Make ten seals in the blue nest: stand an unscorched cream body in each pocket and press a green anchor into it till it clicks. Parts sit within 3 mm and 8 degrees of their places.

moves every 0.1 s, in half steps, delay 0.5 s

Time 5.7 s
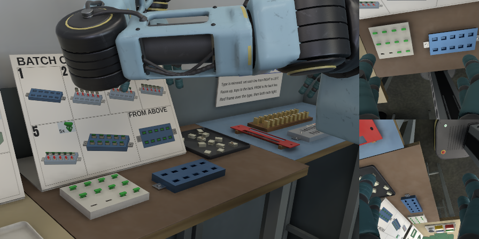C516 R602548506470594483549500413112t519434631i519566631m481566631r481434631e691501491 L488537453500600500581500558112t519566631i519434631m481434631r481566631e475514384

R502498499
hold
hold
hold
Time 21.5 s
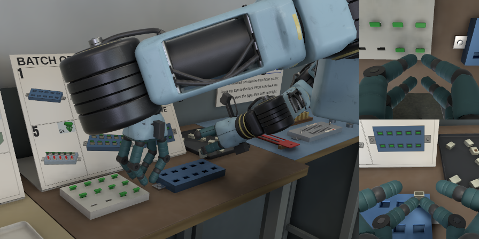C516 R523580483442554561572500569037t519474611i519527611m481508628r481492628e595544514 L489582434500600500572500569005t519510631i519490631m481490631r481511631e485521358

R503514501 L503528501
R501514502 L503524501
R501512502503500503500 L502518499
R502510499510500509500 L502514499
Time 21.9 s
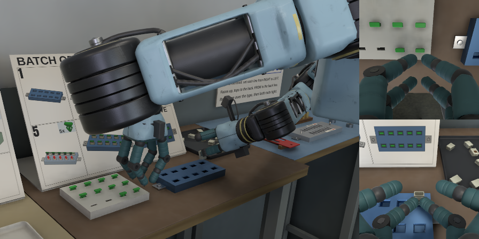C516 R523581483441552561572500569037t519474611i519527611m481508628r481492628e595545514 L489582434500600500572500569005t519510631i519490631m481490631r481511631e485522358

R505508496519500518500
R509508492526500526500
R511508491530500530500
R512508488530500530500
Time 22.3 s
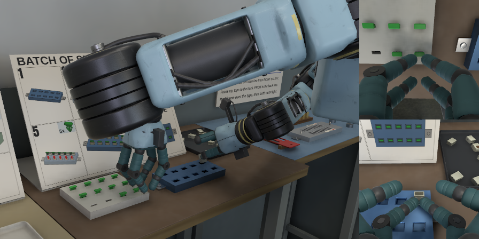C516 R523583483442555560572500569037t519474611i519527611m481508628r481492628e595545514 L489586434500600500572500569005t519510631i519490631m481490631r481511631e485523358

R509508492525500524500
R508506492518500516500
R505504496510500509500
hold
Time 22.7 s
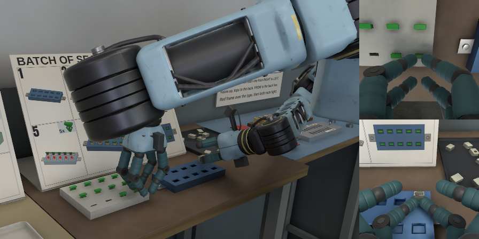C516 R523585483437542566572500569037t519474611i519527611m481508628r481492628e595547512 L489588434500600500572500569005t519510631i519490631m481490631r481511631e486524358

hold
hold
hold
hold
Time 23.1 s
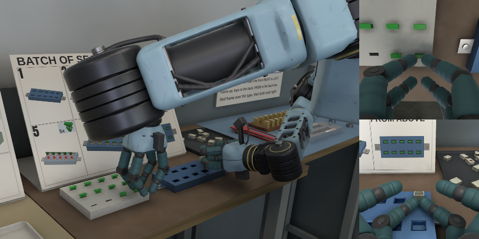C516 R525586481433523571572500569037t519474611i519527611m481508628r481492628e593550508 L489588434500600500572500569005t519510631i519490631m481490631r481511631e486524358

hold
R501500502
hold
hold
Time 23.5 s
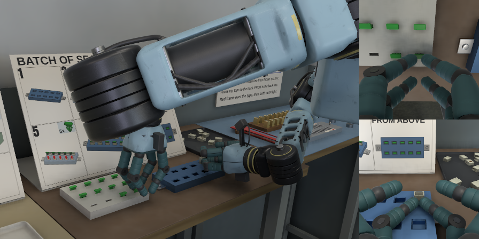C516 R525586481433522571572500569037t519474611i519527611m481508628r481492628e593550507 L489588434500600500572500569005t519510631i519490631m481490631r481511631e486524358

hold
L502500499
L502502499
hold
hold
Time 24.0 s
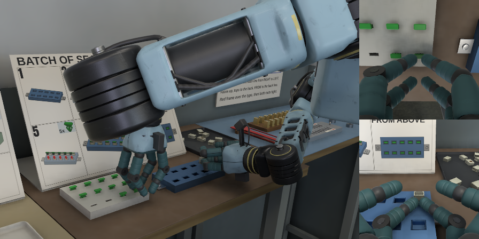C516 R525586481433522571572500569037t519474611i519527611m481508628r481492628e593550508 L489588434500600500572500569005t519510631i519490631m481490631r481511631e486524358

hold
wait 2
Rm500499499r500501499 L502500499499500498500
Rm500502500r500498500
Lt500500499
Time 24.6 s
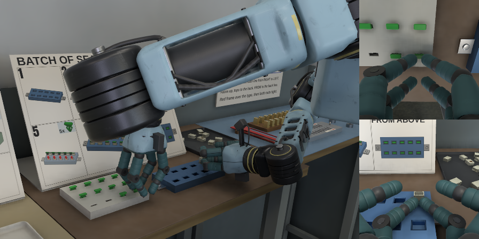C516 R525586481433522571572500569037t519474611i519527611m481508628r481492628e593550508 L489588434500600500572500569004t519510631i519490631m481490631r481511631e486524358

Rm500502500r500498500
Rm500503501r500497501
Rm500505502r500495502
hold
Rm500505501r500496501 Lt500500501
Rm500504501r500497501
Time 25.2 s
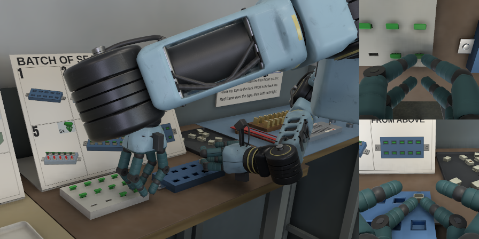C516 R525586481433522571572500569037t519474611i519527611m481509628r481490628e593550508 L489588434501600500572500569004t519510631i519490631m481490631r481511631e486524358

Rm500503501 Li500499501
hold
hold
R501490502497500499500 Lt500495500i500505500m500505500r500494500
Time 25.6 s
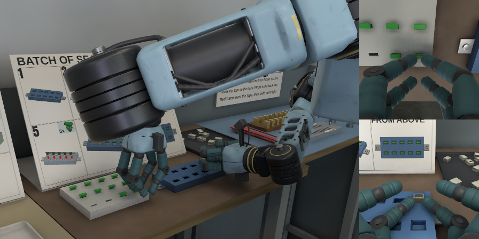C516 R525586481433522571572500569037t519474611i519527611m481514630r481486630e593550508 L489588434501600500572500569005t519510631i519490631m481490631r481511631e486524358

R502480506494498496500 L502498499i500506500
R501474513483498492500 Lt500495500m500505500r500494500
R502474519474498490500 Lt500498499i500504498m500503499r500497498
R501476528460500489500 Lt500495497i500508496m500507496r500492496
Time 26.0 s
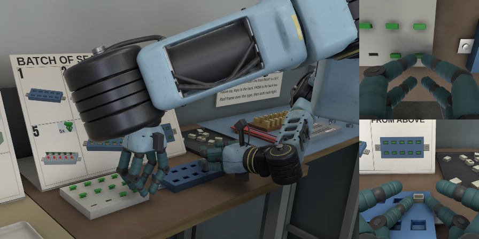C516 R525586481433522571572500569037t519474611i519527611m481517631r481484631e593550508 L489588434501600500572500569005t519510631i519489631m481490631r481511631e486524359

R502478534451502488500 Lt500492495i500513493m500512493r500488493
R503480538446506491500 Lt500491496m500512494r500487494
R503484538443508490500 Li500514493r500488494
R504486540443512490500 L502496499
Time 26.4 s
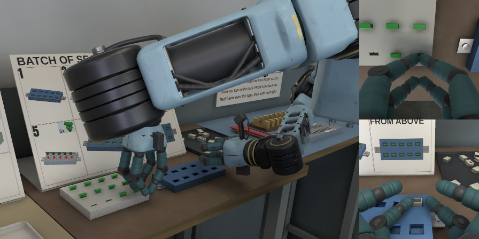C516 R525583483433528569572501570037t519474611i519527611m481517631r481484631e594548510 L489588434501600500572500569000t519507632i519492632m481493632r481507632e486524358

R504490540445514489500 L502490499
R504492540446516486500 L500482500
R504496540446518486500 L502478499
R504498540445520484500 L501478497
